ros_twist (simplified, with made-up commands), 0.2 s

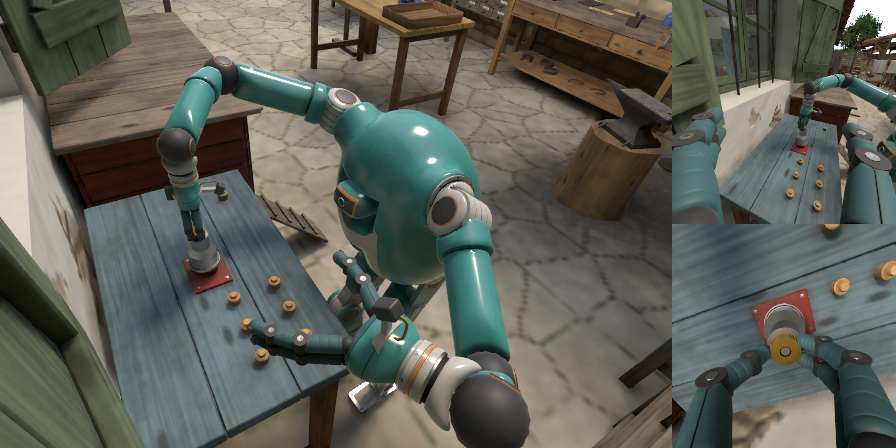R 511 -138 159, 0 1 -100, 27 96 1, 26, tips 0 -22 146, 12 22 147, -12 21 147. L 471 359 452, 35 -93 -7, -93 -36 2, 126, tips 0 75 145, 12 -74 147, -12 -74 147. Base. Camera 612 625 852, -41 -61 -68, -86 51 6

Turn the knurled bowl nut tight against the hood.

right_twist: {linear: {x: 0.000, y: 0.000, z: 0.000}, angular: {x: 0.00, y: 0.00, z: 0.88}}
right_gripper: {position: 0.030}
right_thumb: {thumb_x: 0.000, thumb_y: -0.022, thumb_z: 0.004}
right_index: {index_x: 0.000, index_y: 0.019, index_z: 0.003}
right_middle: {middle_x: 0.000, middle_y: 0.018, middle_z: 0.003}
left_twist: {linear: {x: 0.000, y: 0.000, z: 0.000}, angular: {x: 0.00, y: 0.00, z: 0.00}}
left_gripper: {position: 0.126}
left_thumb: {thumb_x: 0.000, thumb_y: 0.000, thumb_z: 0.000}
left_index: {index_x: 0.000, index_y: 0.000, index_z: 0.000}
left_middle: {middle_x: 0.000, middle_y: 0.000, middle_z: 0.000}
cmd_vel: {linear: {x: 0.000, y: 0.000}, angular: {z: 0.00}}
